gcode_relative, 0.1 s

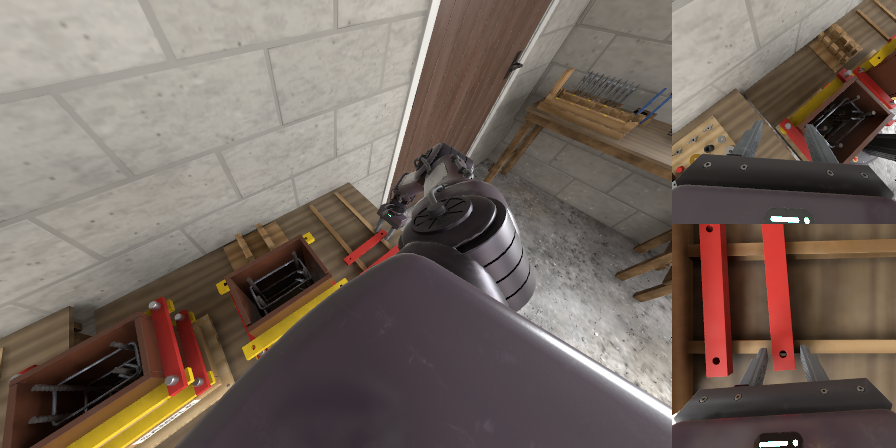R 295 -604 16, 7 35 -94, 98 -18 1, 46. L 626 367 416, 25 -43 -87, -87 -50 0, 60. Base. Camera 103 -58 809, 38 -46 -80, -77 -64 0

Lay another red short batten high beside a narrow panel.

T1 G91 G1 X-0.2 Y-0.3 Z-0.3 A0.0 B0.0 C0.0 S6.0
